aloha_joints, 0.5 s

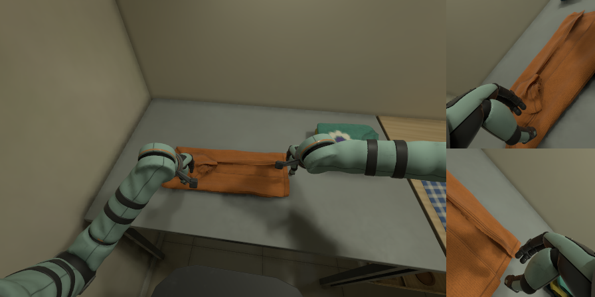R joints 75 54 -89 110 61 -76 111, 489 -144 68, -7 0 -100, 100 0 -7, 31, tips 12 18 104, 18 61 105, 4 62 105. L joints 16 22 -20 124 50 -117 69, 417 170 67, -8 1 -100, -100 6 8, 31, tips 12 -18 104, 18 -61 105, 4 -61 105. Torso joints 274. Base. Head 8 46. Camera 120 11 596, 62 10 -78, 14 -99 -1
[0.279, 0.387, -0.357, 2.172, 0.865, -2.041, 1.201, 0.38, 0.012, -0.018, 0.104, 0.018, -0.061, 0.105, 0.004, -0.061, 0.105, 1.302, 0.934, -1.546, 1.923, 1.060, -1.330, 1.938, 0.39, 0.012, 0.018, 0.104, 0.018, 0.061, 0.105, 0.004, 0.062, 0.105, 0.274, 0.000, 0.000, 0.000, 0.139, 0.803]

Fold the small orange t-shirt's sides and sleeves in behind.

[0.298, 0.502, -0.377, 2.123, 0.856, -1.729, 0.923, 0.39, 0.012, -0.018, 0.104, 0.018, -0.061, 0.105, 0.004, -0.060, 0.105, 1.302, 0.934, -1.546, 1.923, 1.060, -1.331, 1.938, 0.39, 0.012, 0.018, 0.104, 0.018, 0.061, 0.105, 0.004, 0.062, 0.105, 0.274, 0.000, 0.000, 0.000, 0.138, 0.803]
